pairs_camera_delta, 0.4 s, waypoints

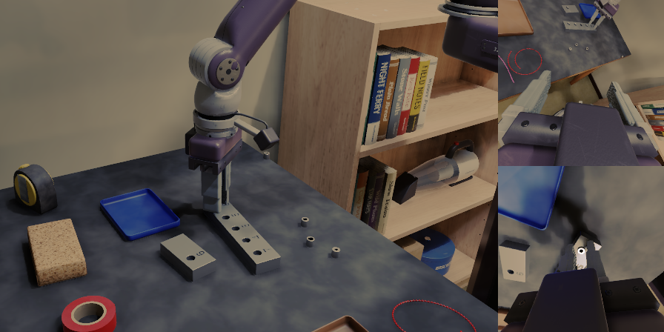R -53 54 875, -3 88 46, 36 -42 83, 20. L 366 -25 692, -83 35 44, 6 -73 69, 94. Camera 1302, 5 -89 -46

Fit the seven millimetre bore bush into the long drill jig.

R: position x=+5 y=-9 z=-5 rotation rx=+0.1 ry=-0.4 rz=-0.3 grip=+3 | L: position x=+0 y=+0 z=+0 rotation rx=+0.0 ry=+0.0 rz=+0.1
